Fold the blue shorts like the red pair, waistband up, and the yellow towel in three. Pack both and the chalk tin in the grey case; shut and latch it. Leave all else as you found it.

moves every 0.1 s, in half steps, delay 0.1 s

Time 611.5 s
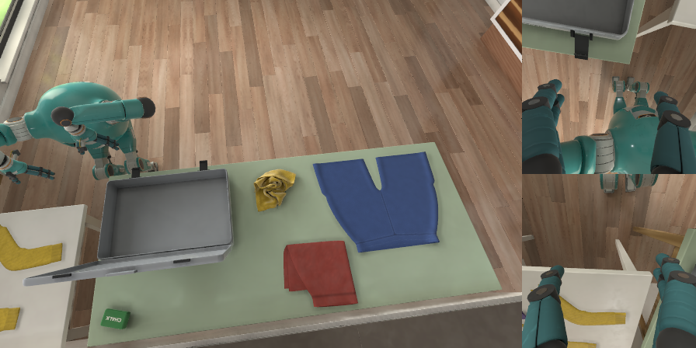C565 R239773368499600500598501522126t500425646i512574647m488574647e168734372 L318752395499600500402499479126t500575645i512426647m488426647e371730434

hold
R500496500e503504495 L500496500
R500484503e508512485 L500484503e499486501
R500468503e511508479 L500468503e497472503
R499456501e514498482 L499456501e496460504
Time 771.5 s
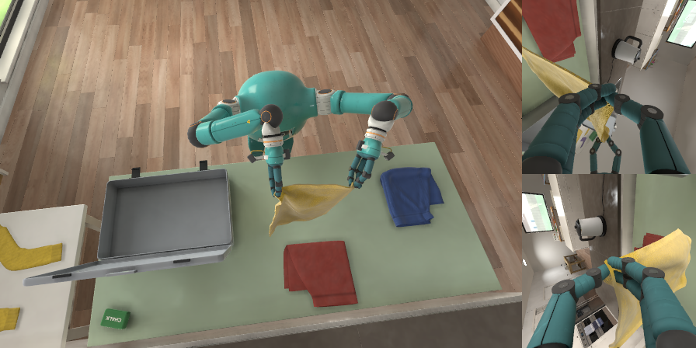C565 R513690319510557418493582557000t500494642i512506644m488508645e445697377 L574690326467552421507418443000t500503642i512501642m488491646e635704416

hold
hold
hold
hold
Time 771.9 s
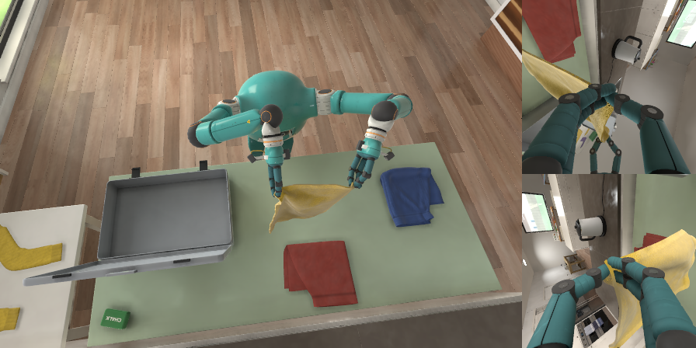C565 R513690319510557418493582557000t500494642i512506644m488508645e445697377 L574690326467552421507418443000t500503642i512501642m488491646e635704416

hold
hold
hold
hold
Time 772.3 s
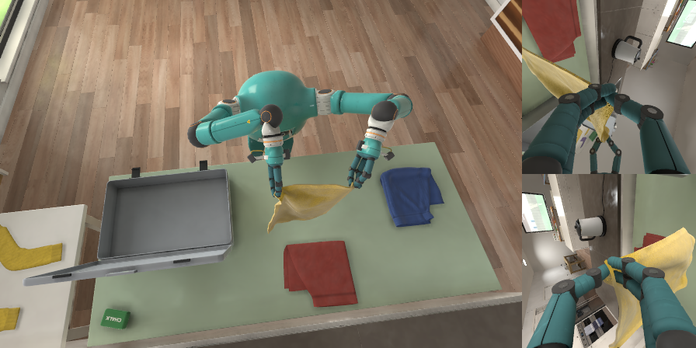C565 R513690319510557418493582557000t500494642i512506644m488508645e445697377 L574690326467552421507418443000t500503642i512501642m488491646e635704416

hold
hold
hold
hold
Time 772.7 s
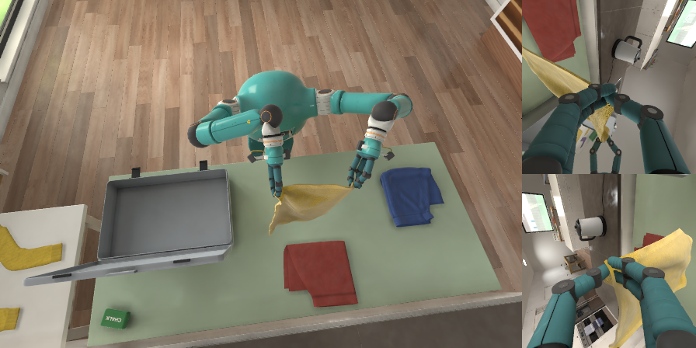C565 R513690319510557418493582557000t500494642i512506644m488508645e445697377 L574690326467552421507418443000t500503642i512501642m488491646e635704416

hold
hold
hold
hold
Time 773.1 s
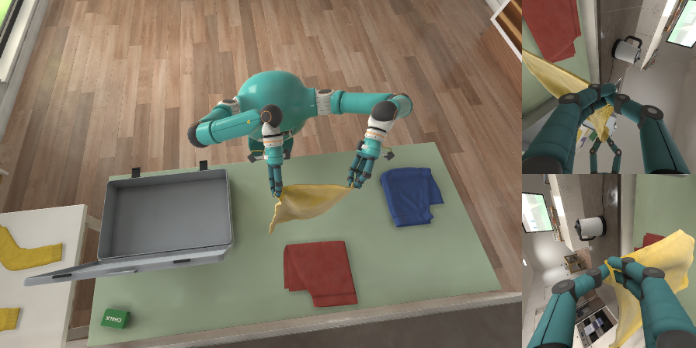C565 R513690319510557418493582557000t500494642i512506644m488508645e445697377 L574690326467552421507418443000t500503642i512501642m488491646e635704416

hold
hold
hold
hold
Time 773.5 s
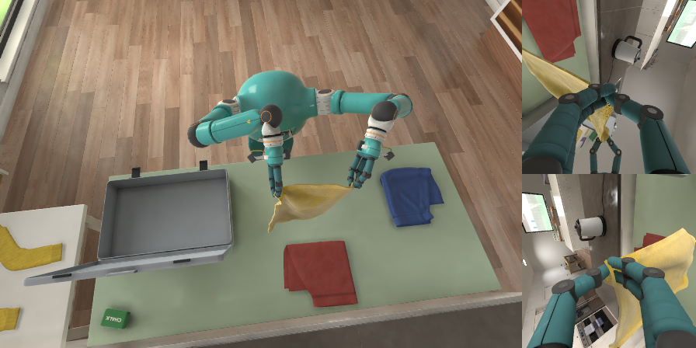C565 R513690319510557418493582557000t500494642i512506644m488508645e445697377 L574690326467552421507418443000t500503642i512501642m488491646e635704416

hold
hold
hold
hold
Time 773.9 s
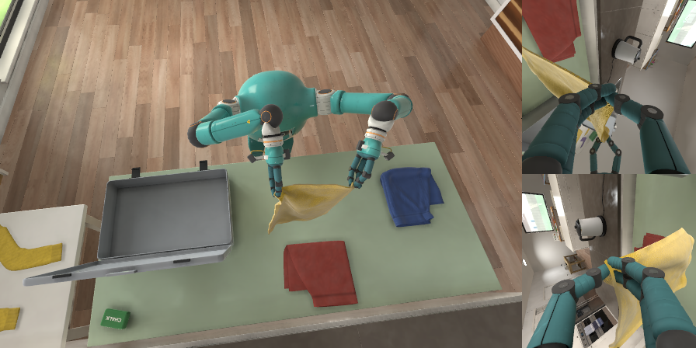C565 R513690319510557418493582557000t500494642i512506644m488508645e445697377 L574690326467552421507418443000t500503642i512501642m488491646e635704416

hold
hold
hold
hold
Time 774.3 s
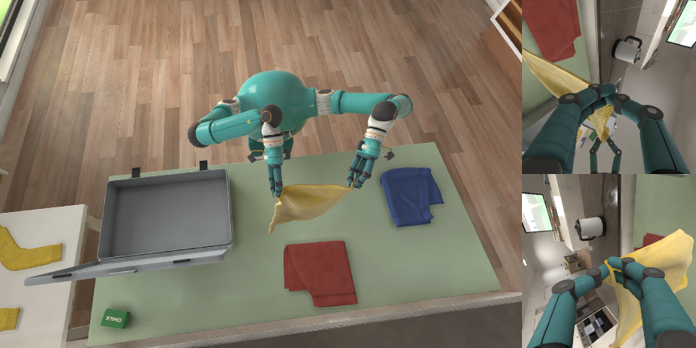C565 R513690319510557418493582557000t500494642i512506644m488508645e445697377 L574690326467552421507418443000t500503642i512501642m488491646e635704416

hold
hold
R502506493503500500500 L502506493501500499500
R502514485 L502512485
R503522476503500500500 L504520478503500500500
